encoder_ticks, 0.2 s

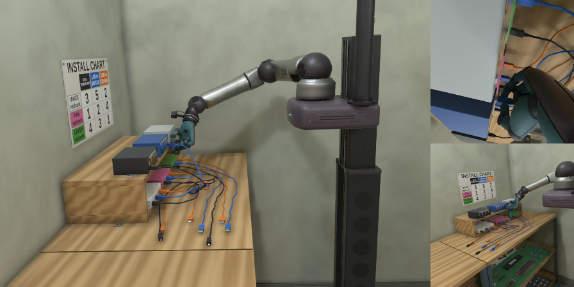R joints 68 93 70 84 141 -47 -72, 599 -64 153, 47 88 -8, -12 -3 -99, 0, tips 12 38 105, 18 59 109, 7 45 63, -10 43 56, -22 42 51. Torso joints 849. Base. Camera 341 1432 496, 5 -97 -22, -100 -4 -5
2826,3104,2841,3001,3653,1510,1228,0,12,38,105,18,59,109,7,45,63,-10,43,56,-22,42,51,849,0,0,2048

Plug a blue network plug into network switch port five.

2818,3106,2844,2988,3654,1508,1227,0,22,64,84,26,29,83,7,45,62,-11,43,56,-21,41,51,849,0,0,2048
